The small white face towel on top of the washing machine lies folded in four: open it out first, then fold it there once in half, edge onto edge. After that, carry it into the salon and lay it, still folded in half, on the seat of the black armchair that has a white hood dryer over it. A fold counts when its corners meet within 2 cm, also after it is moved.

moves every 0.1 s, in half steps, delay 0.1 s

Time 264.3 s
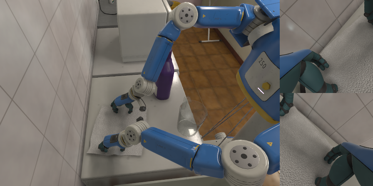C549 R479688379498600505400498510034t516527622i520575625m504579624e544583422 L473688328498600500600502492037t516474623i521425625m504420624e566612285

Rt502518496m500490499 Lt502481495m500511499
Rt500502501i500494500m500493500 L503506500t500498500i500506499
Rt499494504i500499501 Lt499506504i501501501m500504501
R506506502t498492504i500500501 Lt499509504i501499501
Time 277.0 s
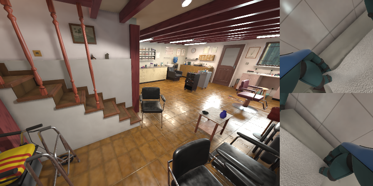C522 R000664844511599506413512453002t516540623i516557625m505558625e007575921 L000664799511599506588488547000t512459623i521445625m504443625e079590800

R498504501 L498504501
hold
hold
hold
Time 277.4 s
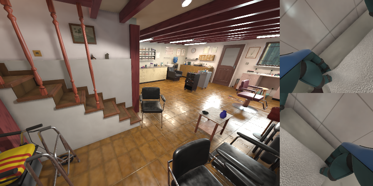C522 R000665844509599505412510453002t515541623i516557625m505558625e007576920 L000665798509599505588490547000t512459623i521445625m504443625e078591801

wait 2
Rt503527487i503480491m500491496 Lt507473487i499519491
Rt502514493i504488495m500497498 Lt505485494i500509496m500503498
Rt499494499i502505499m500507500 Lt504506500i500493500m500492500
Rt496483501i498513500m500512501 Lt504517501i501485500m500487500
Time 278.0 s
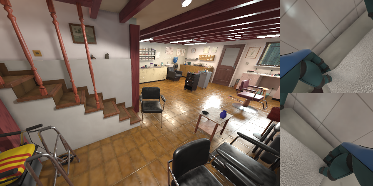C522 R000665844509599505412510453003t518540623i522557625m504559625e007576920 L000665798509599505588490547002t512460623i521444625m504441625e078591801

Rt497482501i499514500m500513501 Lt504519502i500484501m500488500
Rm500508501 Li500489500
Rt500495501i500504501m500502500 L501496502t500506500i500496500m500498500
Lt500501500i500501500
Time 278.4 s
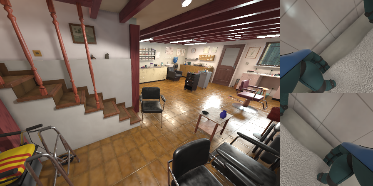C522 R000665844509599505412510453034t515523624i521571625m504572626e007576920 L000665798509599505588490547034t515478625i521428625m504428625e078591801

Rt500501500i500499500 Lt500499500i500501500
hold
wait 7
L504496502
hold
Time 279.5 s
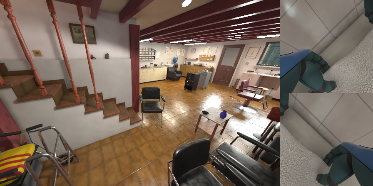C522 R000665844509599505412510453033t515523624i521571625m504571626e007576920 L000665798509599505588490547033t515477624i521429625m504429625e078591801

hold
hold
R505484504 L502482503
R507468507 L506468506499500498500
R516458511502500499500 L515458509501500497500
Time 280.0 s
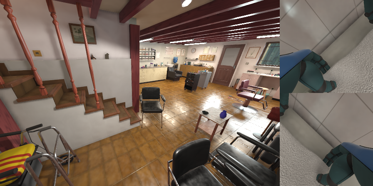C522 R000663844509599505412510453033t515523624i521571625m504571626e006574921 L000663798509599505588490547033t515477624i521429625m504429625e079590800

R529458517502500496500 L527458517501500494500e510472487
R537462522504500495500 L536460520503500493500e517470482
R541468524505500492500 L540468523505500492500
R537476522505500492500 L539476521505500492500
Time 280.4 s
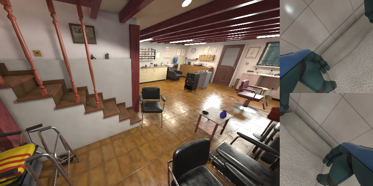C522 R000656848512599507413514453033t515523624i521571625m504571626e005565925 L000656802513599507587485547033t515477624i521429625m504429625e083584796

R529480517 L529480517
R518488510501500497500 L516486511
hold
hold
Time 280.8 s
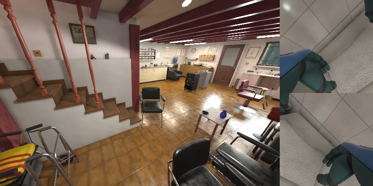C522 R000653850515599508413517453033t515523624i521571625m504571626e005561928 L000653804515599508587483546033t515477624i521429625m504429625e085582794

hold
hold
R490504495 L489504497501500497500
R477512486500498500500 L475512490501502497500
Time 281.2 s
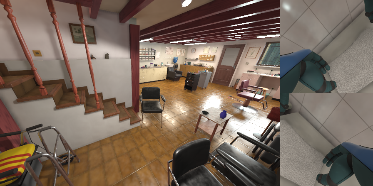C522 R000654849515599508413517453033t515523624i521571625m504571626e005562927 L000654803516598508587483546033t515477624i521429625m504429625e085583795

R458522474 L453522482502504496500
R445530468498496501500 L442530475502504496500
R444534466 L440534476
R453534473 L450534479501504497500
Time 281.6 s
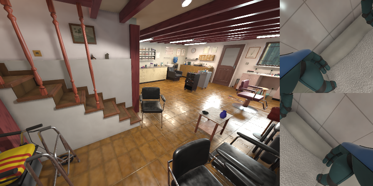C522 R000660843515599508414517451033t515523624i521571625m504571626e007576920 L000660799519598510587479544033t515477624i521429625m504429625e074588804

R471534483499498503500 L468534487
R486532492 L486532492
R496532498 L496532498
R500526500 L502528499
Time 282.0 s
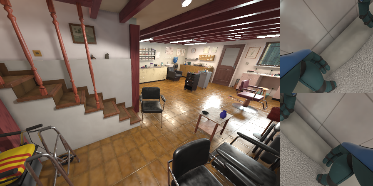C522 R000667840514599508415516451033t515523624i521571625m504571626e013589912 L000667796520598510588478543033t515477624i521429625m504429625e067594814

R504516502 L503518501
hold
R505496504
hold
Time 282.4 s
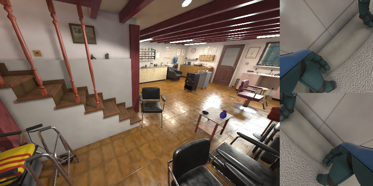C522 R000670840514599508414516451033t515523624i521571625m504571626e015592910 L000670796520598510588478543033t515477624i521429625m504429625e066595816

hold
hold
hold
R508494505 L505494504
R509494506
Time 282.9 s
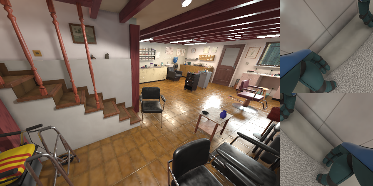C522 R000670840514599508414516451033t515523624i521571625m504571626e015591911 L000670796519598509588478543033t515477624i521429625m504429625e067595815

hold
hold
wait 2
L504498502
R505498504 L504500502
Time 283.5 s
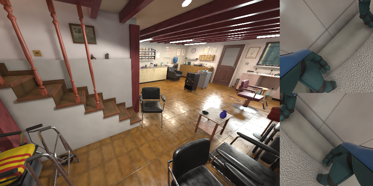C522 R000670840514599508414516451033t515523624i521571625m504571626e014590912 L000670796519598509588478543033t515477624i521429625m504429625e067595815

R505500504 L505500504
R505502504 L507500503
R505502504 L506502501
R506500506t500504500i500496500m500495500 L506502501t500495500i500504500m500505500
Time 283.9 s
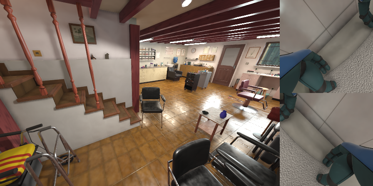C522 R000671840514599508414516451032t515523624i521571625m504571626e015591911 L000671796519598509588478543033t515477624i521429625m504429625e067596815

Ri500495500 L506500506
R507498507m500495500 L509498506t500495500i500504500m500505500
R509500506t500505500i500494500m500494500 L509498506t500495500i500504500m500505500
R510498508i500494500m500494500 L510498505t500495500i500504500m500505500
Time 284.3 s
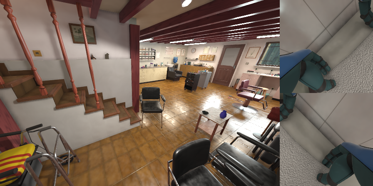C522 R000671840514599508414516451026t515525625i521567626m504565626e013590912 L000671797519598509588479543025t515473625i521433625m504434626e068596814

R510498508t500505500i500493500m500494500 L510500505t500494500i500505500m500506500
R510500508t501506499i500492499m500494499 L509500504t500493499i500505500m500506499
R510500505t501502499i500491499m500494499 L508498505t500493499i500505500m500507499
R509498506i500496499m500494499 L509498506t500492499i500506500m500507499
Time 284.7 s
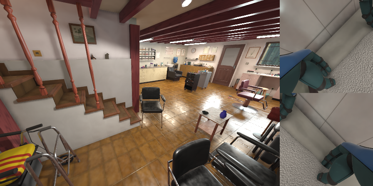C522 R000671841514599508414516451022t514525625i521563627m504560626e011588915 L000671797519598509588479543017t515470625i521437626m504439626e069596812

R509498506m500494500 L509500506t500498499i500507499
Rt501503500i500498499m500494500 L508498505i500507500m500506500
R509498506m500493499 L508498505i500507500m500506500
R509498506m500492498 L508498505t500499500i500507500m500506500
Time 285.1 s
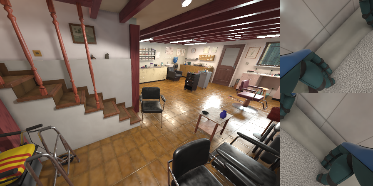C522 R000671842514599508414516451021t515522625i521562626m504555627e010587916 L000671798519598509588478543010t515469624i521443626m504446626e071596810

Rm500492498 L508498505t500499500i500508498m500507499
R505500504t501509498i500495498m500496498 Li500507498m500504499
Rt502523495i499487496m500493496 L503498501t501486496i499510496m501505497
Rt503534489i499480493m501490494 Lt502474491i498515493m501507496
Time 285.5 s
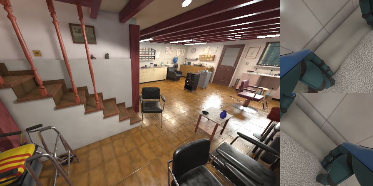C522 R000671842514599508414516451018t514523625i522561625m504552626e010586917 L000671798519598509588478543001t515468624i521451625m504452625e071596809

Rt504538486i498478491m501488493 Lt504467486i497520490m501509495
Rt504537486i498479491 Lt504475488
Rm501489494 Lt505476488m500508495
Ri500484492 Lt505476488i497519490
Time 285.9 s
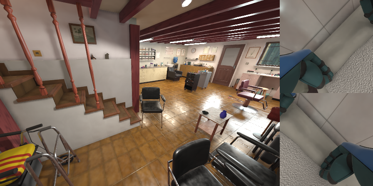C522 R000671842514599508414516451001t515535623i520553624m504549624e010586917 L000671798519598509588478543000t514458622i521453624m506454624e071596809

Ri499483492m501489495
Rt503527488 Lm498508496
Rt503528488 Lt504475488
Ri496492496m500486493 Lm499509496
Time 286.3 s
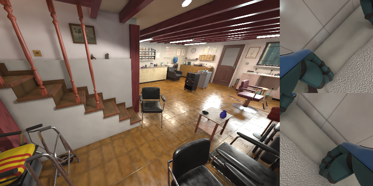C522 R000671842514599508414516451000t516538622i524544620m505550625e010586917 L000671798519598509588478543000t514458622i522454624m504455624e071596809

Rt503527488i496494498 Lt505475488i496520489m501509495
Ri497491496 Lt505475488
Ri501488495e504500488
Rt503528487e507492481 Li496520489
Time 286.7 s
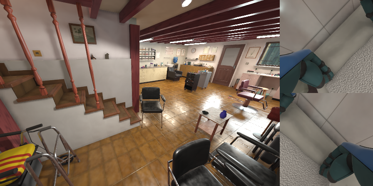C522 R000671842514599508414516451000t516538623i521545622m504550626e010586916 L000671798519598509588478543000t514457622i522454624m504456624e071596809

Ri499488494e510488478
Ri500487493e511488479
Re512490478
Re512492478 L502498503
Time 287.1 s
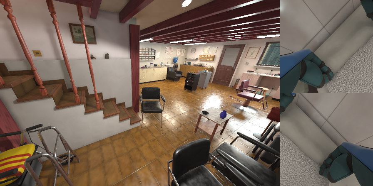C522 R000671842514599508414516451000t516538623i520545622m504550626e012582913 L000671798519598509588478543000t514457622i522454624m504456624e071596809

Re512494478
hold
hold
hold
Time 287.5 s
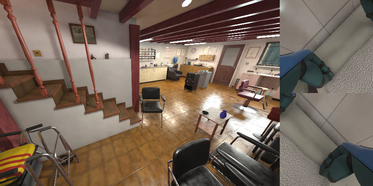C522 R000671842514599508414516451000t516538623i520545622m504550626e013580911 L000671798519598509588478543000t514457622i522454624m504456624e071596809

L502496503
R504492502 L502488503
R503486501 L503480501
R503486501 L503480501
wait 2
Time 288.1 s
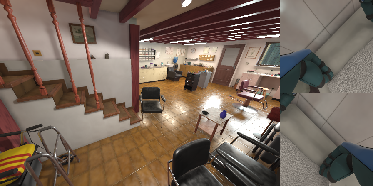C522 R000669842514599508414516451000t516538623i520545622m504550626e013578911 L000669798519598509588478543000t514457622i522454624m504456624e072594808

Lt505477489i497515491m500504496
Lt503485493i498510495m500501498
Lt502493497i499505498m500498500
R505488504 L505486504t501501500i500501500m500497501
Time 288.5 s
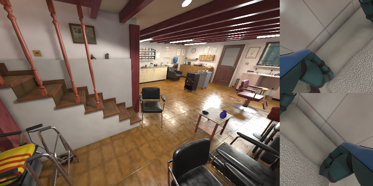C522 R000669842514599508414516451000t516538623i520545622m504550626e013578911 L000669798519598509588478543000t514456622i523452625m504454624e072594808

R507470507 L506470506498500501500t500505500i499499500m499497501
R517454516498502504500t503524489i499492495m501490494e487442525 L515454517497498507500t500506501i500496501m499495502
R535450530495502510500t501507497i500508501m500506498e485410533 L533452534494498513500t500514501i502483503m499486502
R551454544492502514500t500485501i501522503m500526501e496394531 L549456550492496517500t500522501i501471502m499475501
